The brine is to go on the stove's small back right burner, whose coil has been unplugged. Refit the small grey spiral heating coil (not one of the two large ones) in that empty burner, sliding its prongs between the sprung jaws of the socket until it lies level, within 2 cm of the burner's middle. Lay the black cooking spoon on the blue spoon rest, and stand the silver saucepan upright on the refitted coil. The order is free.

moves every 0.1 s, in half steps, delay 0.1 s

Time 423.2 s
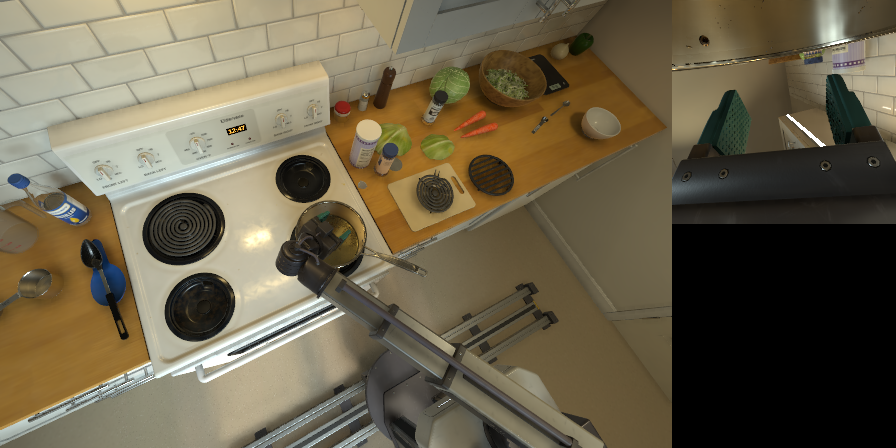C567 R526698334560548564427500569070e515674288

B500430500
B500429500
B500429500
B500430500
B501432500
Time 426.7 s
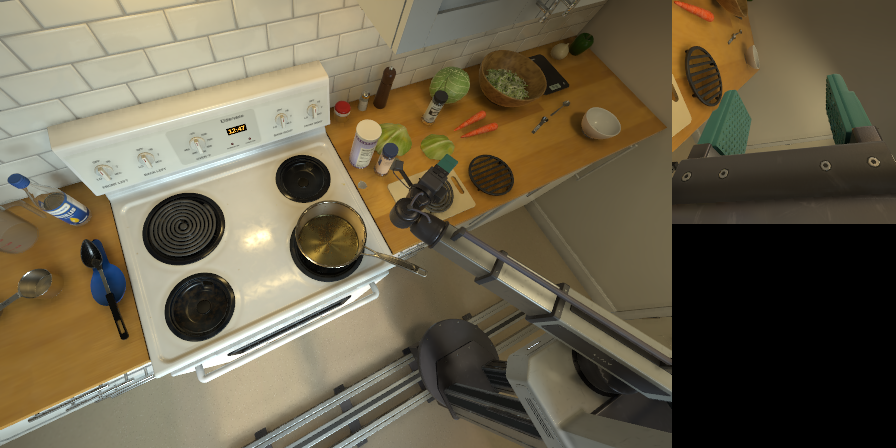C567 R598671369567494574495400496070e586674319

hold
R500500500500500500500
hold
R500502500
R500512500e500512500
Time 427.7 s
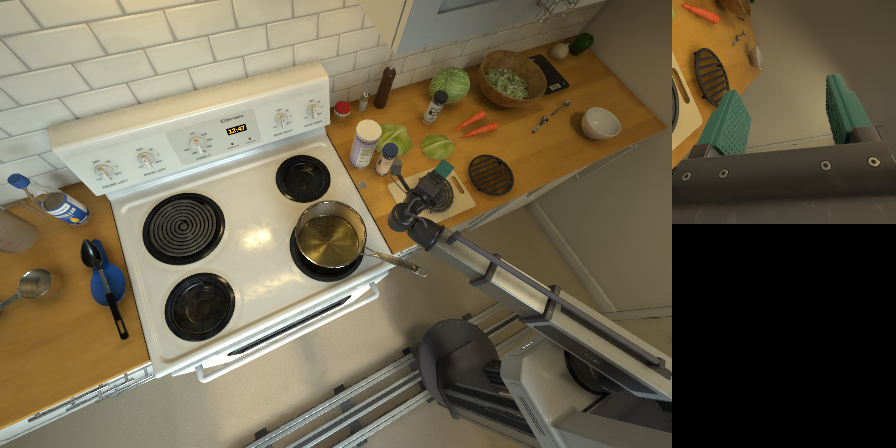C567 R598679369567493574496400495070e586681319

R500560500e500550500
R500558500e500550500
R500556500e500550500
R500556500e500550500
R500554500e500550500
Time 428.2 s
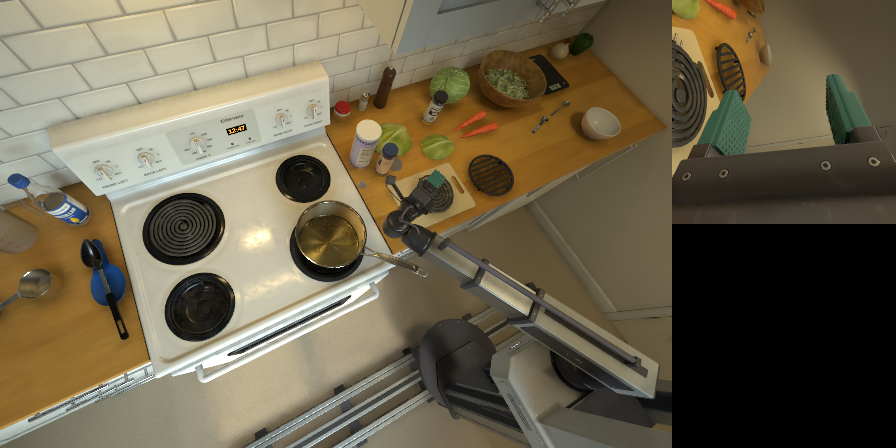C567 R598692369567495574497400496070e586693319

R500554500e500550500
R500556500e500550500
R500556500e500550500
R500556500e500550500
R500550500e500548500
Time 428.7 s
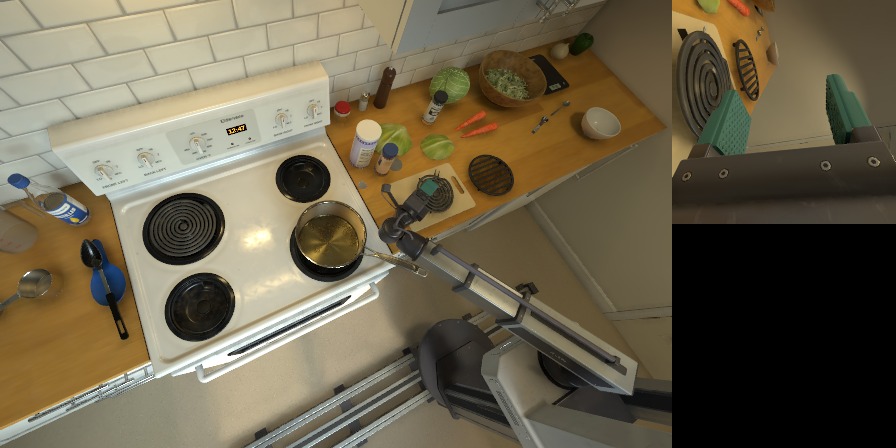C567 R598705369567495574496400496070e586706319

R500540500e500546500
R500524500e500530500
hold
R500500500
hold
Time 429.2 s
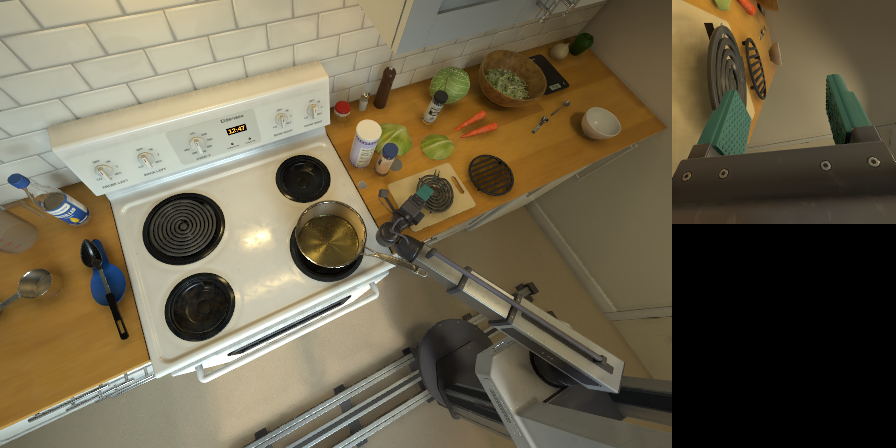C567 R598711369567493574495400495070e586715319

hold
R500514500494500504500
R499528502487500510500
R499542502483500517500
R499550502479500520500
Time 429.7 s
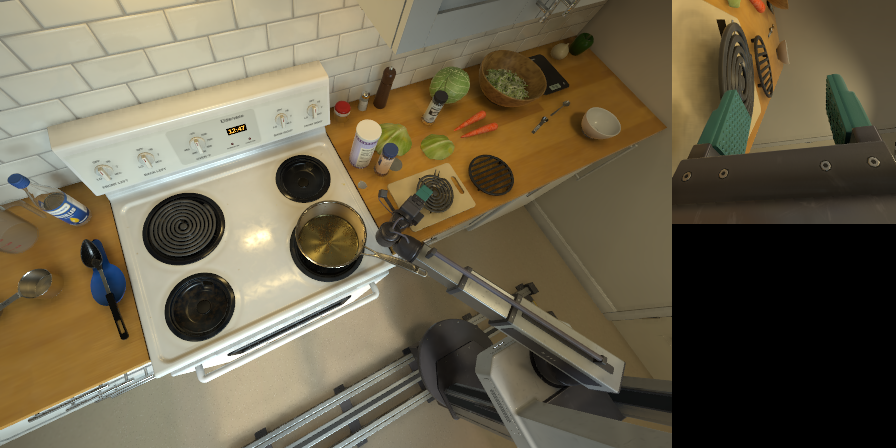C567 R598714369567498574498400499070e586715319

R500546500480500518500
R502536501484500513500
R504522506491500507500
R509510510496500505500
R516504519
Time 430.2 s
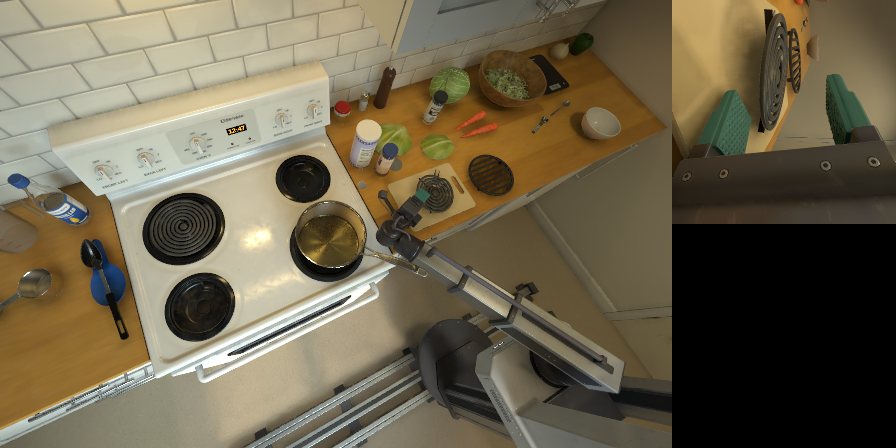C567 R598723370566517573511401513070e586715320

R523500524
R526500527
R526500527
R519500522
R513500516
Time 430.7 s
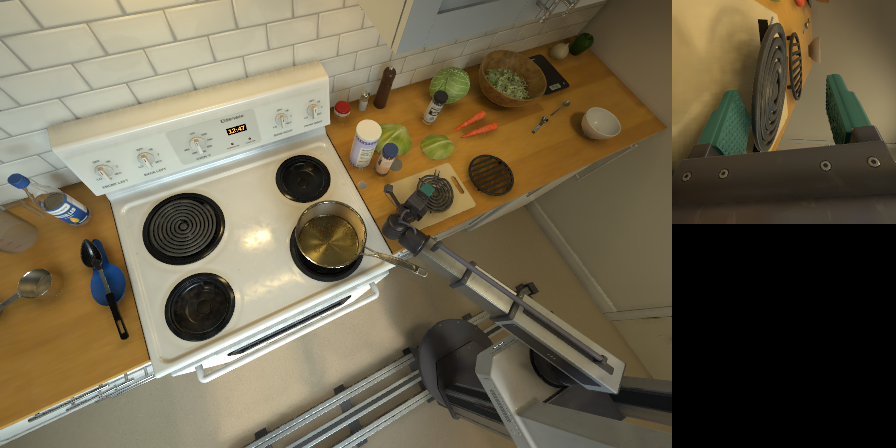C567 R604723376566517573512401513070e591715325

R508500507
hold
hold
R500500500500500500460
R500500500500500500460
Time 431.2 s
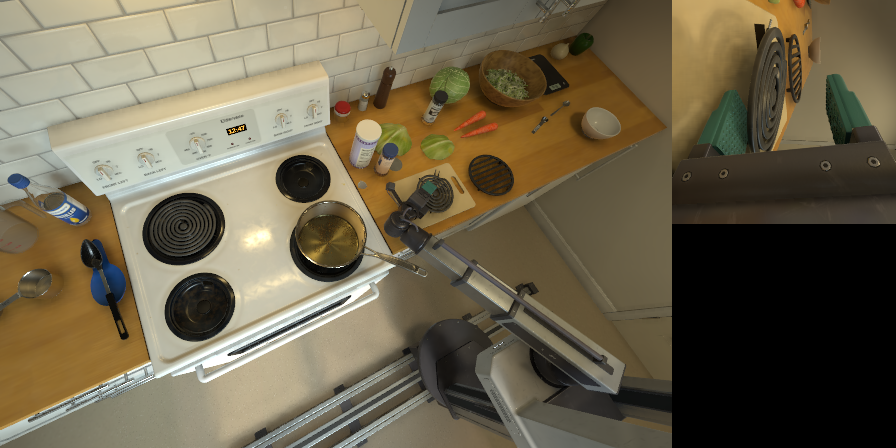C567 R605723377566517573512401513070e593715326

R500500500500500500460
hold
R500500500500500500460
R500500500500500500460
R500500500500500500460
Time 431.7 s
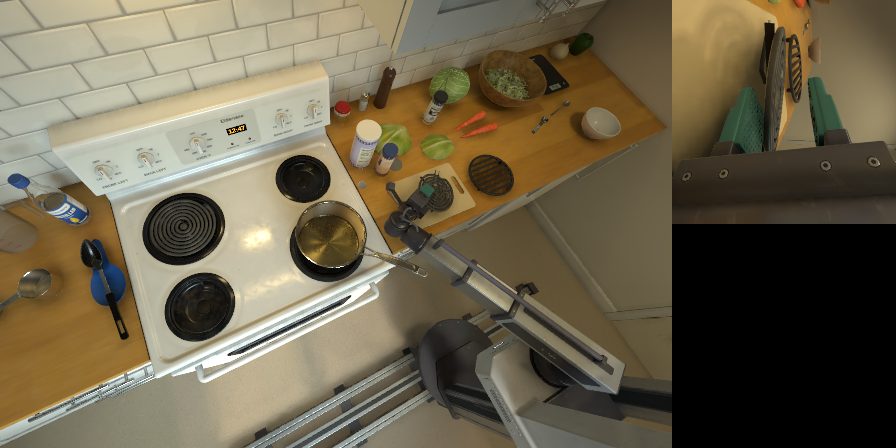C567 R605723378566517573512401513038e593715326

R500500500500500500467
hold
hold
hold
R498502499
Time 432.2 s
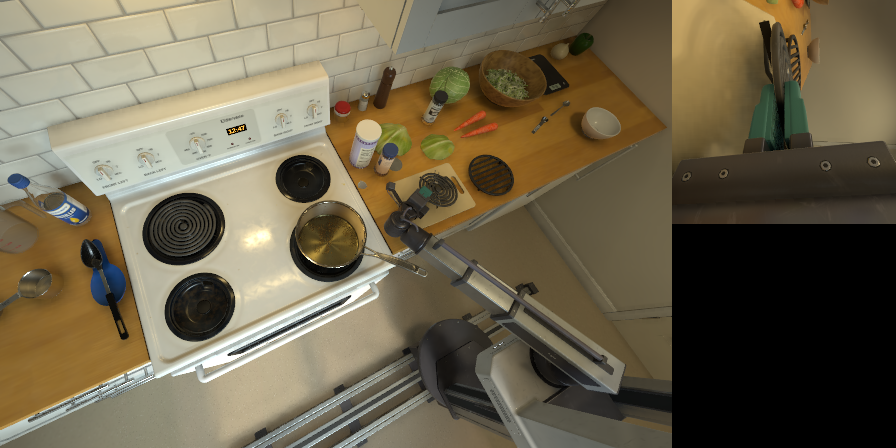C567 R605723378566516573511401512006e593715326

hold
hold
hold
hold
hold
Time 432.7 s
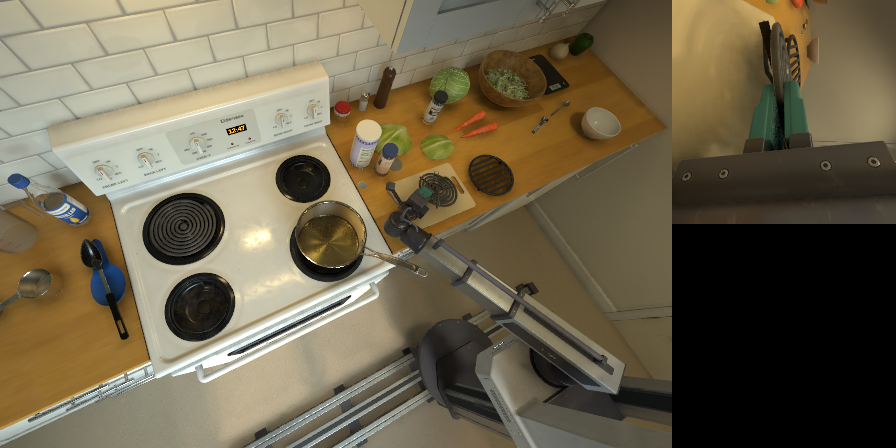C567 R605722378566516573511401512006e592715326

hold
R498504499
hold
hold
R500504500
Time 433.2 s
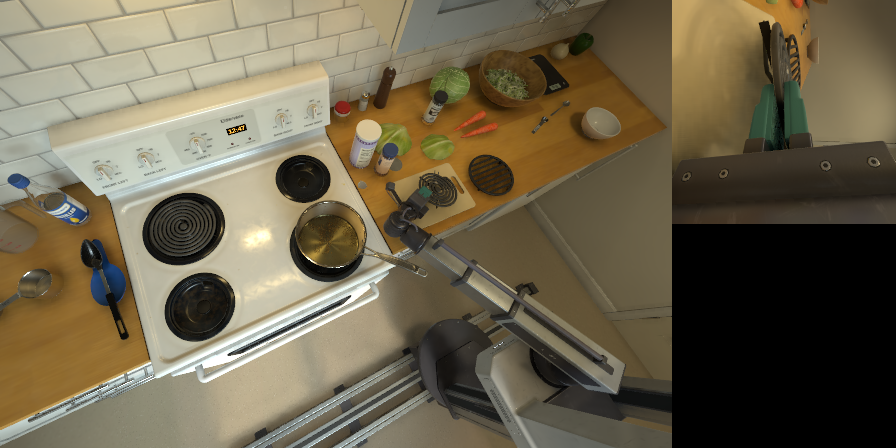C567 R605722377566516573511401512006e592715326

hold
R500500500
R500492500e500488500
R500476500e500474500
R500458500e500460500
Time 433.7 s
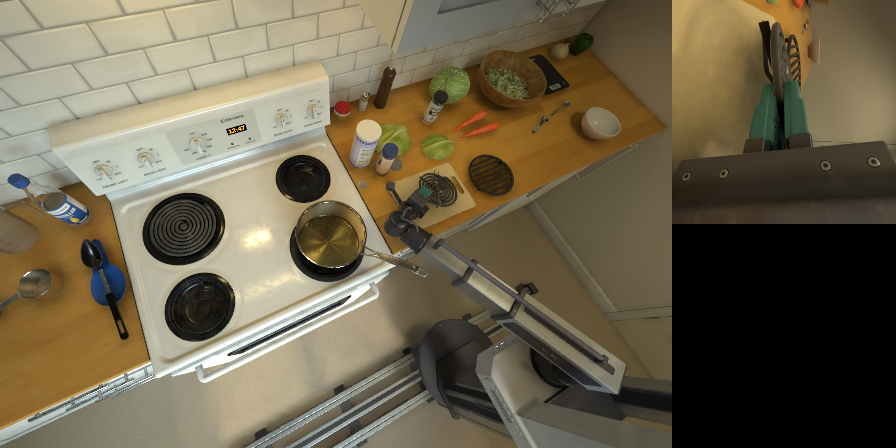C567 R605722377566517573512402513006e592714326

R500440500e498452499
R500434500501500498500e498450499
R500436500e498450499
R500438500e500450500
R500440500e500450500
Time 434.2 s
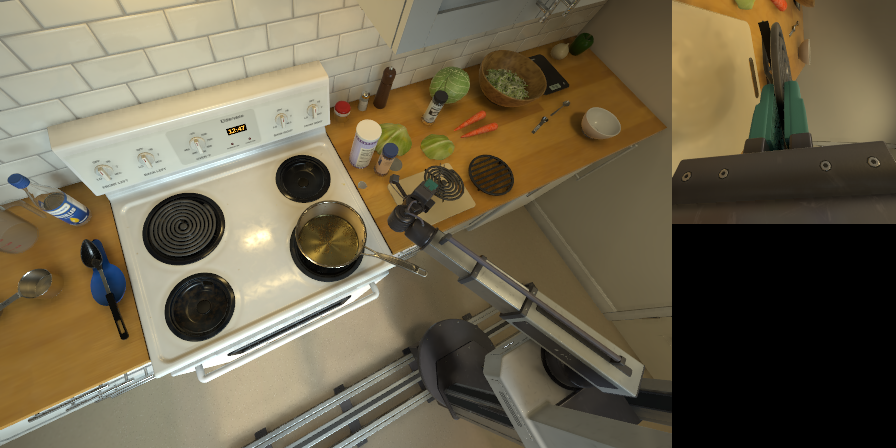C567 R605709378566516573511401511006e592703326

R500442500e500450500
R501444498e500452500
R501442498497500501500e500450500
R500442500e500452500
R500450500e499450502
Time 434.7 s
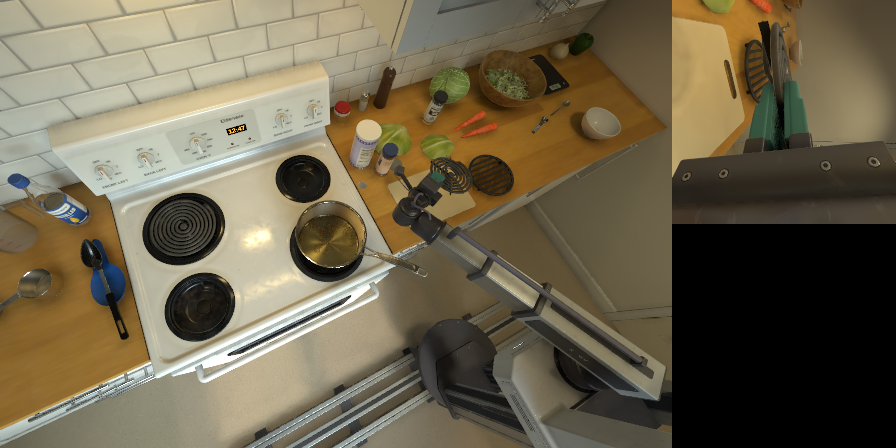C567 R605696377566515573510401511006e592690326

R500462500e499456502
R500478500e500474500
hold
hold
hold
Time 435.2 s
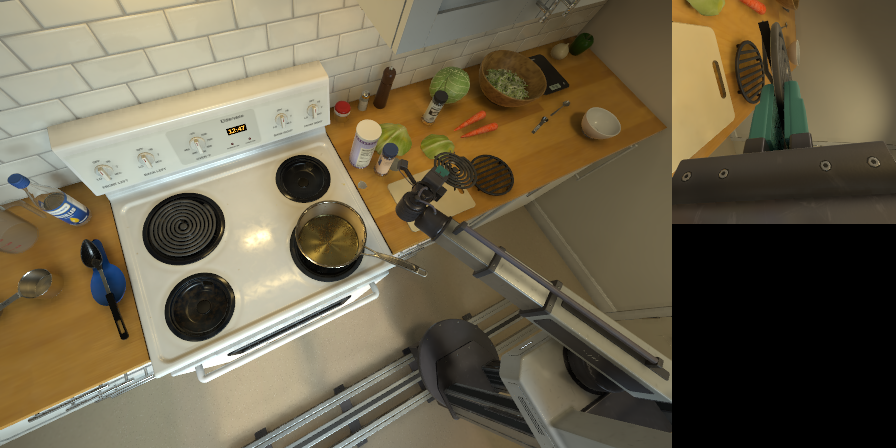C567 R605690378566517573511401513006e592682326

hold
hold
B500503500
B500509500
B499518500
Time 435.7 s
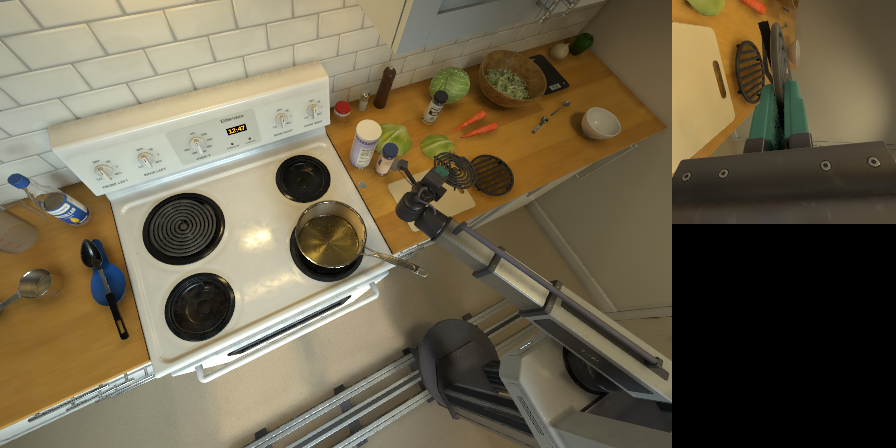C567 R605690377566517573511401513006e592682326

B499526500
B500534500
B501541500
B500547500
B499553500
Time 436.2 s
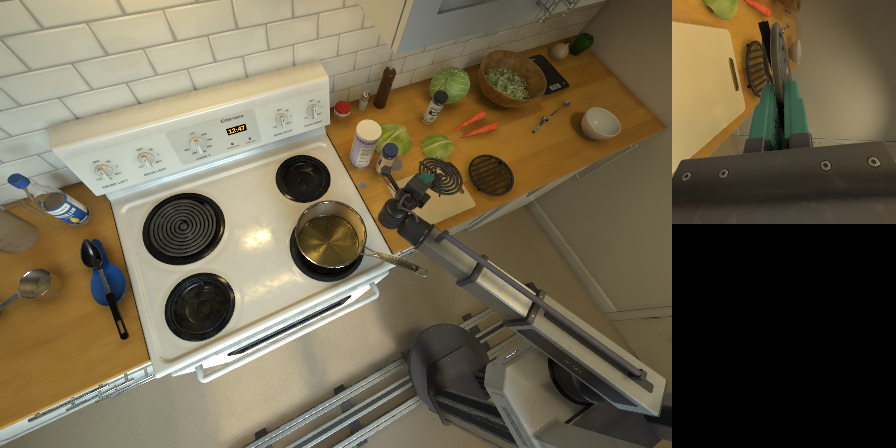C567 R590690371566517573511401513006e579682320

B500559500
B500564499
B499568499
B500570500
B500573500
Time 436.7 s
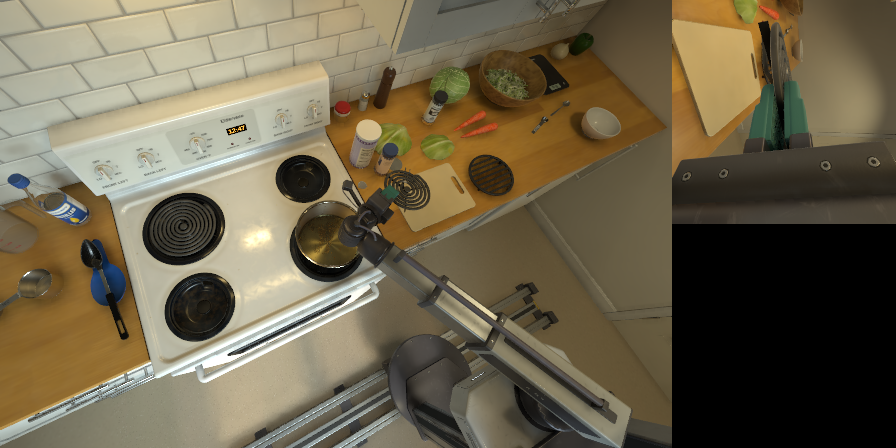C567 R561690356566517573511401513006e551682307

B499575500
B499576500
B500575500
B500573500
B500572500
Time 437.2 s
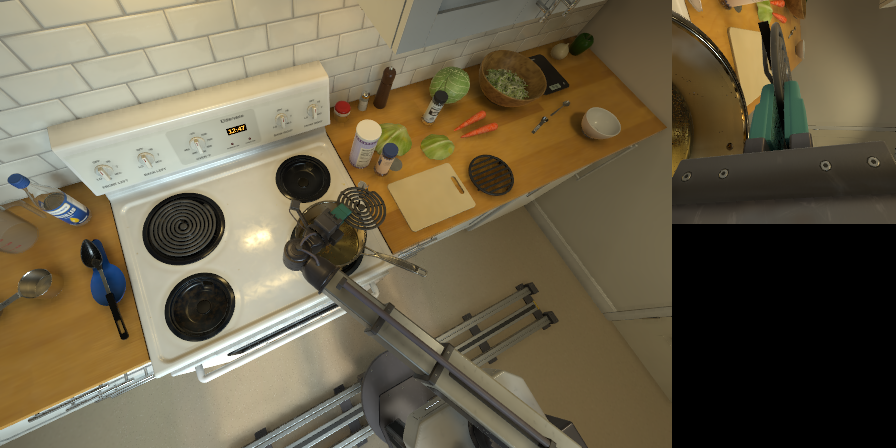C567 R526690341566517573511401513006e516682291

B500569500
B499564499
B499560499
B500555500
B500551500
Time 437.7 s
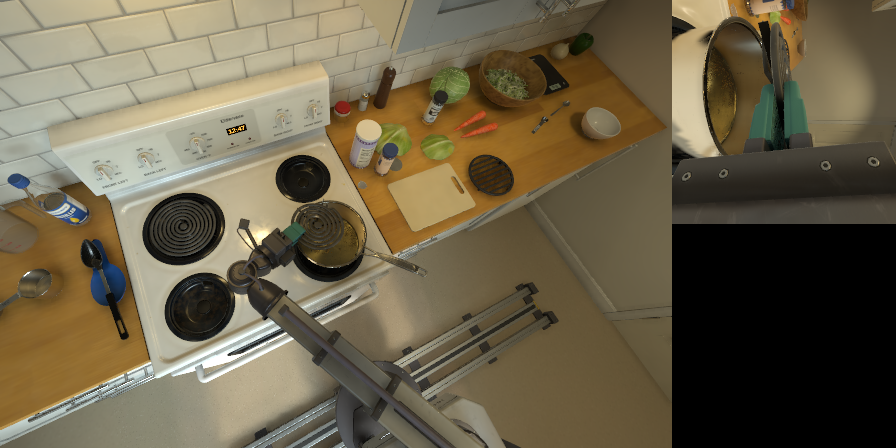C567 R498690327567517573511401512006e485682276

R500498500 B500543500
B500536500
B500529500
B500520500
B500513500
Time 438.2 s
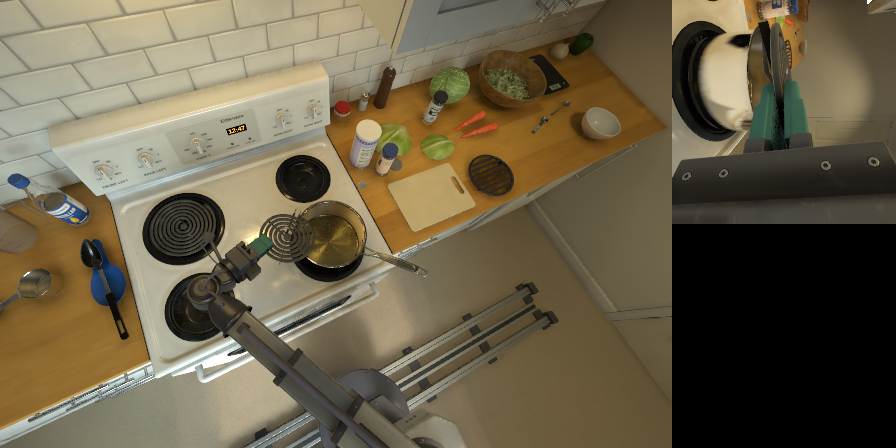C567 R477690318567517573511401512006e465682267

hold
hold
hold
hold
hold
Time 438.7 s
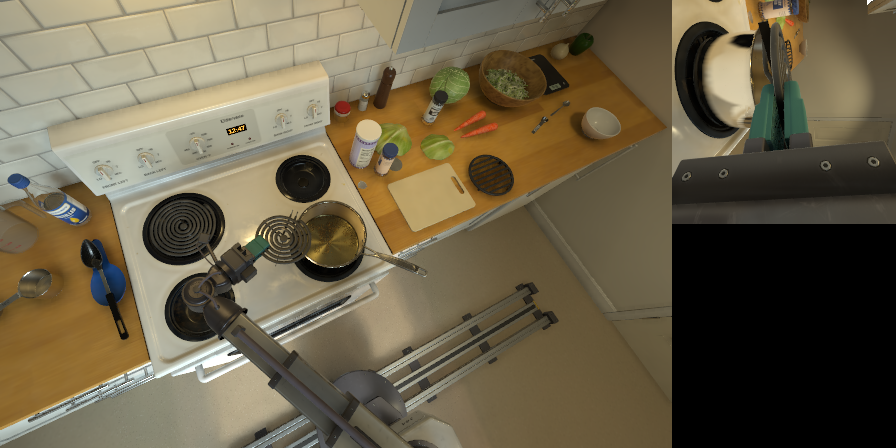C567 R475690317566517573511401513006e463682266

R500500528
R500502560500500500500
R502504595499502502500
R506504612
R508502621501502503500
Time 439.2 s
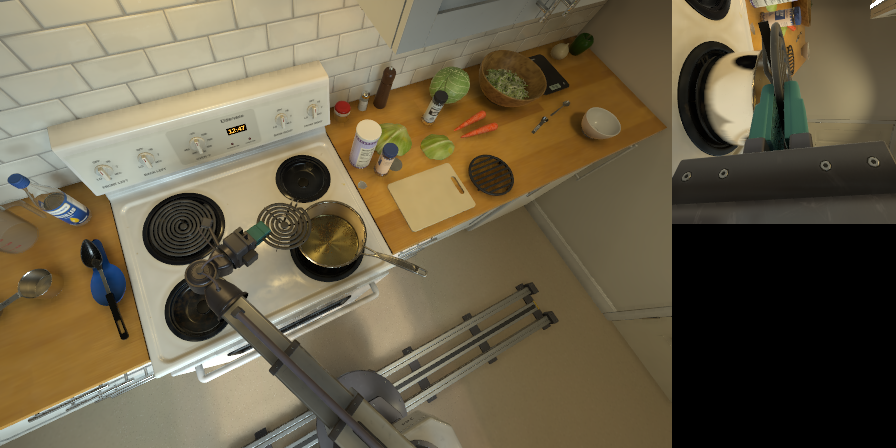C567 R475691327567518572512402513006e462682275

R513502625
R518502623499502502500
R523502623
R525502623499500502500
R527502618501500503500
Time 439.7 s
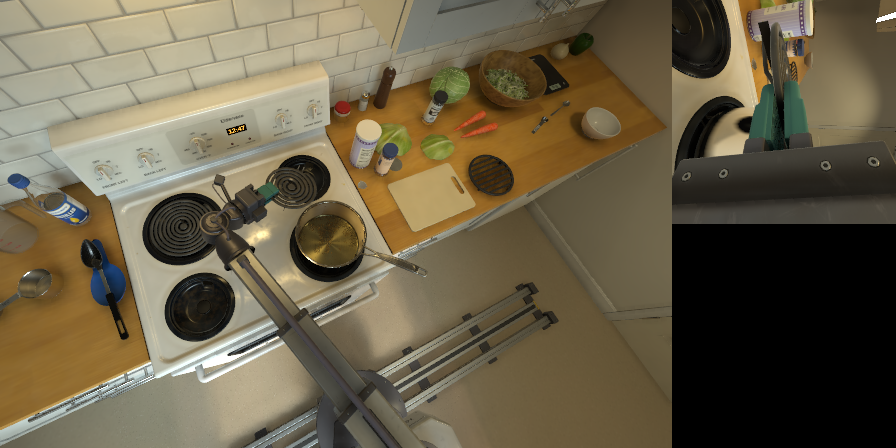C567 R479692360568520571515402514006e462682303

R524500593
R518500563
R509498531
hold
hold
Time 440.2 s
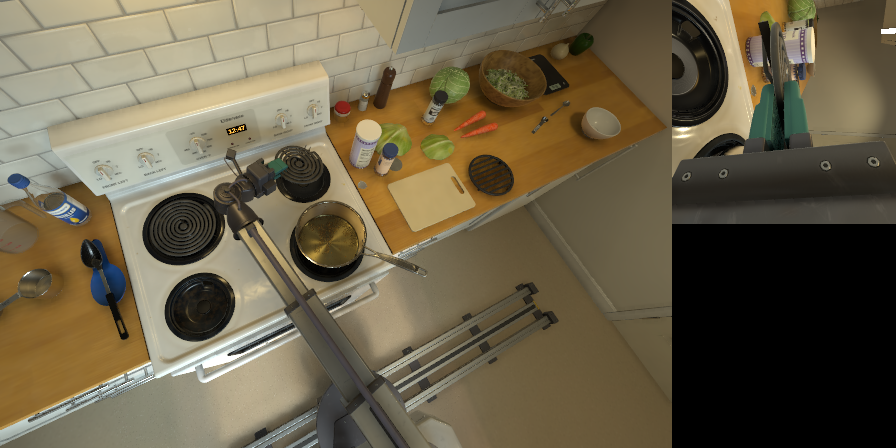C567 R484692377567521571516402513006e466682322

hold
hold
hold
hold
hold
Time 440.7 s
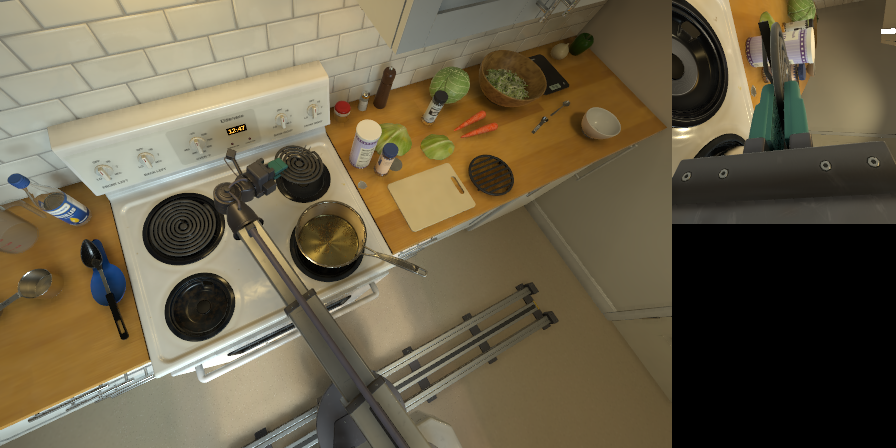C567 R484692377567521571516402513006e466682322

R503502499
R502512501e499514502
R500526500e499528502
R500542500e497540501
R501554498e499548502
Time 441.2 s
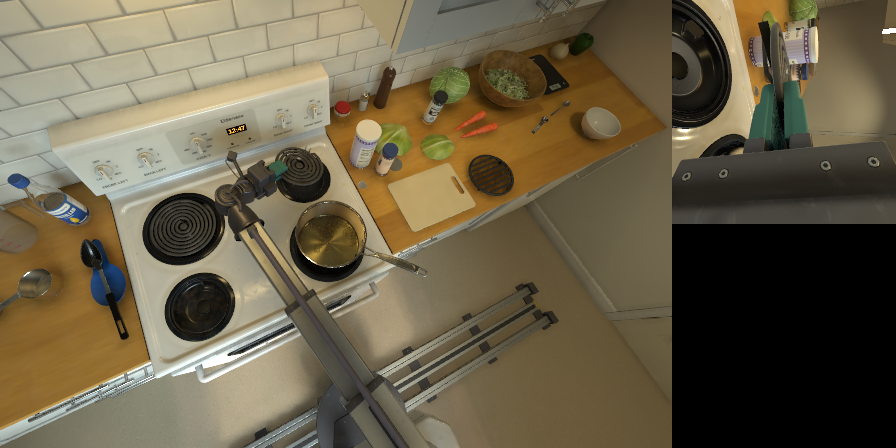C567 R484696377567521571516402513006e466685322

R500562500e499550502
R500560500e499550504
R500558500503502497500e499550502
R501554498e499548502
R500554500e499550502
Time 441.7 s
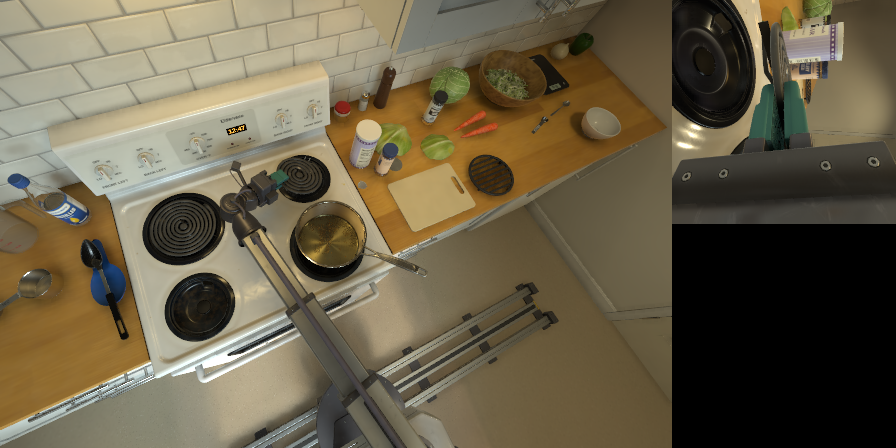C567 R484709377567523570518403514006e466697322

R500552500e500548500
R500554500e500550500
R500552500e500550500
R500546500e499550497
R500534500e499540497
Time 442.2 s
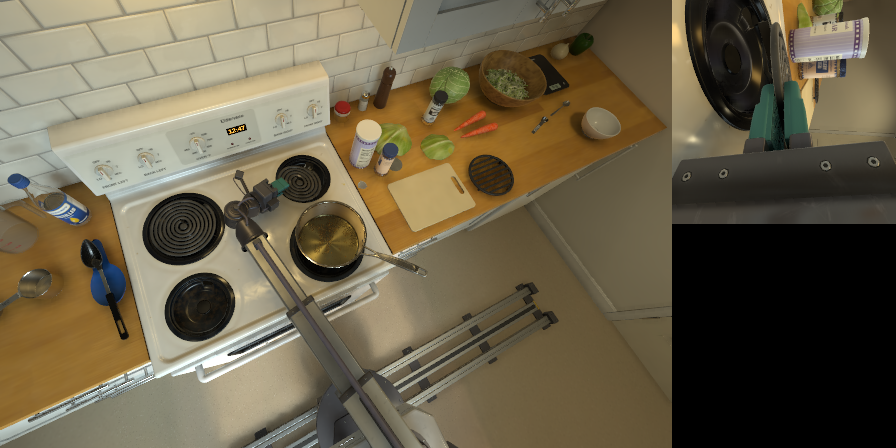C567 R484721377568522570518403514006e466709323

hold
hold
hold
hold
hold
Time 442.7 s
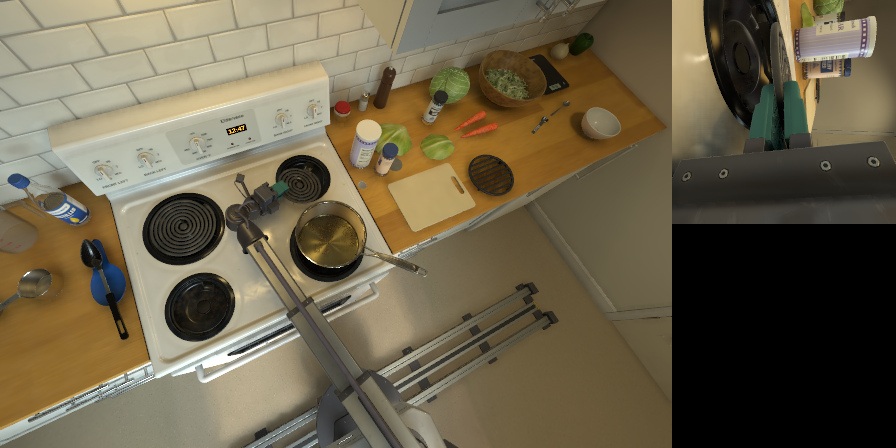C567 R484725377568521571516402513006e466715323

R502500505
R506500513500498500500
R510500523
R511500528498500499500
R511502532
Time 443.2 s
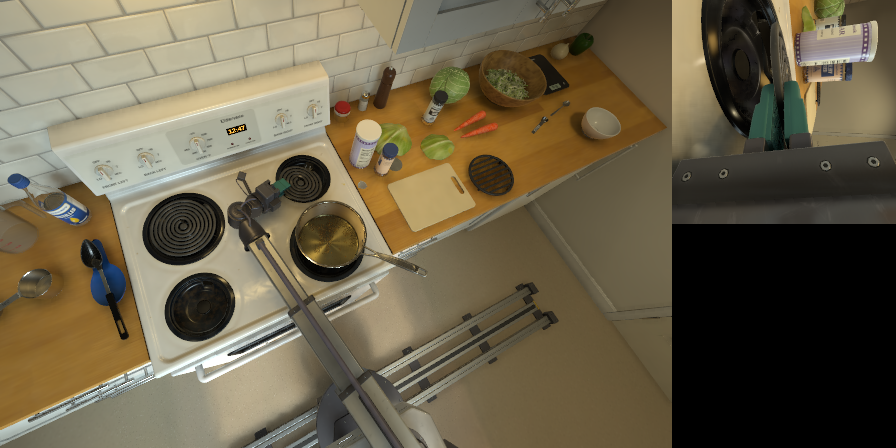C567 R485725380567521571517402513006e467715324

R509502531
R508500529500500500500
R508498524
R507498520501500498500
R508498518
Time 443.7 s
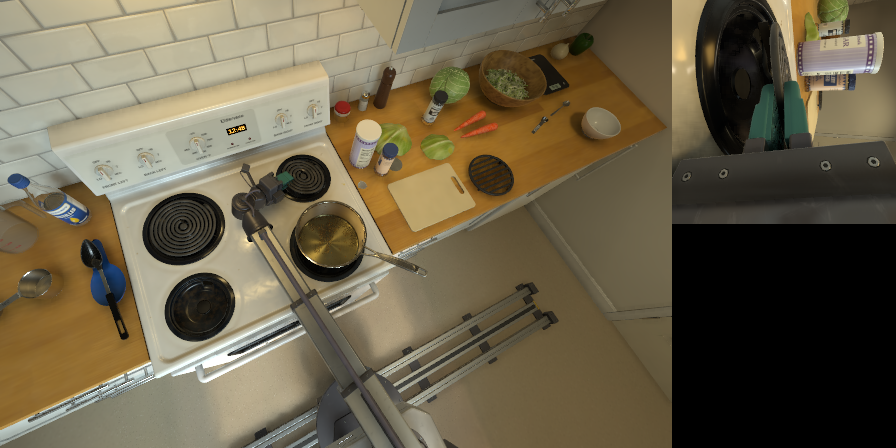C567 R487726387567523570518403515006e468715332

R506498517
R505498515501500498500
R505498515
R504498512
R503496508
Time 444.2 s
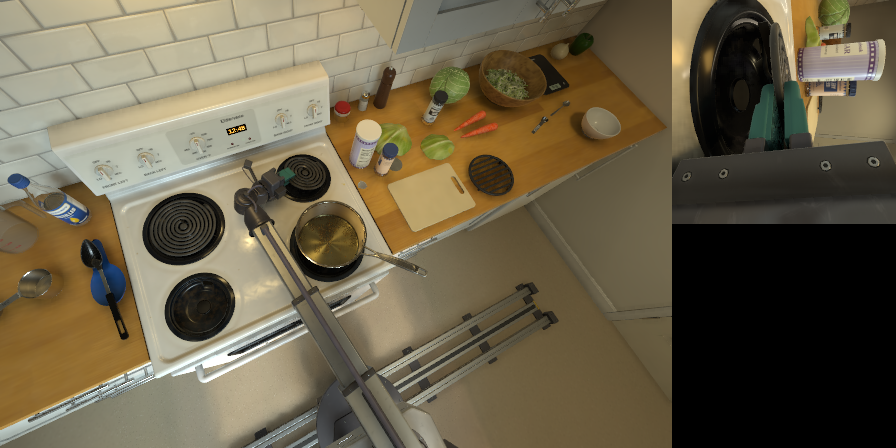C567 R488726391567524570518403516006e469715335

hold
R501496503
hold
hold
hold
